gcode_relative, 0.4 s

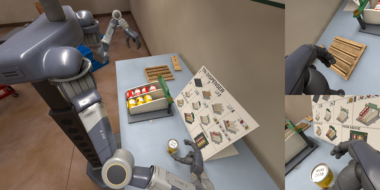R 437 -336 84, -44 76 -47, 86 50 0, 79, tips 15 0 124, 23 94 126, 7 94 125, -10 40 66, -21 40 60. L 332 438 243, -1 0 -100, -87 50 1, 58, tips 15 -10 125, 24 -83 126, 6 -84 126, -10 -41 66, -21 -39 59. Base. Camera 247 -596 720, 9 71 -69, 98 -17 -5

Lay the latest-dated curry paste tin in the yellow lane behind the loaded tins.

T1 G91 G1 X-11.7 Y21.0 Z-37.6 A-0.1 B0.5 C0.0 S62.6
T1 M100 (thumb) 0.1 4.4 0.0
T1 M100 (index) -0.1 -2.9 0.0
T1 M100 (middle) 0.0 -4.5 0.0
